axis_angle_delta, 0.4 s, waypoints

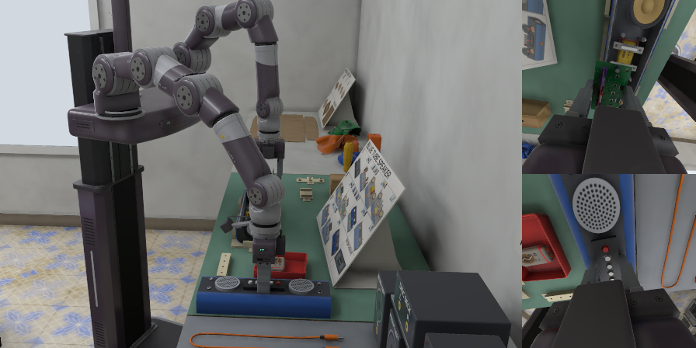R 551 -343 56, -1 0 -100, 34 -94 -1, 38. L 378 98 137, 0 1 -100, -94 -35 -1, 55. Base. Camera 966 -1342 697, -37 87 -33, 92 40 1

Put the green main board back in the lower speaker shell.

right position: 0.0 0.0 0.0; gripper: 0.0
left position: -1.1 -6.0 -1.6; rotation: -0.92 0.39 -0.02 0.5; gripper: 4.5
base: 0.0 0.0 0.0
